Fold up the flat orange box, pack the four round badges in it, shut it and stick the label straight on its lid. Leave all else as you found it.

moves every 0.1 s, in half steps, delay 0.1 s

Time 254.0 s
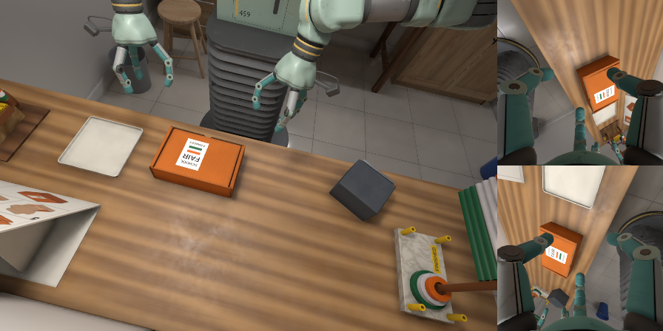C561 R441616367506593464547529583090t500447647i546527647m454527647e387551437 L524616347479593470503470405090t500553646i545474646m454474647e606551371

hold
hold
hold
R503498500
hold
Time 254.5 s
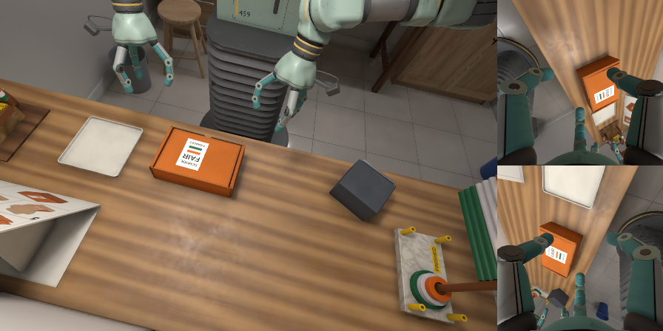C561 R441615367506593464547529583090t500447647i546527647m454527647e387551437 L524615347479593470503470405090t500553646i545474646m454474647e606551371

hold
hold
hold
R500498503
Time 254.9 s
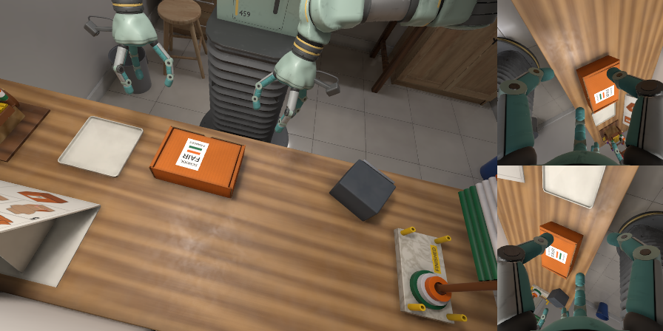C561 R441616367506593464547529583090t500447647i546527647m454527647e388551437 L524615347479593470503470405090t500553646i545474646m454474647e606551371

hold
hold
hold
hold
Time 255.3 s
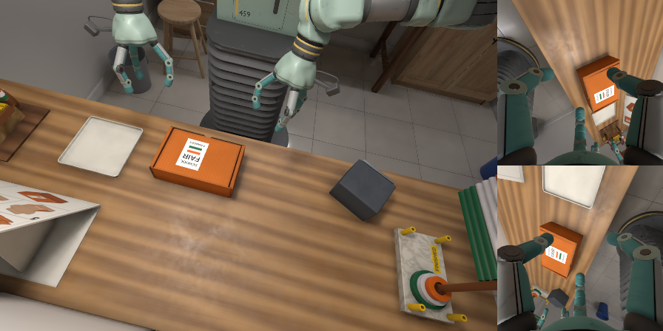C561 R441616367506593464547529583090t500447647i546527647m454527647e388551437 L524615347479593470503470405090t500553646i545474646m454474647e606551371

done
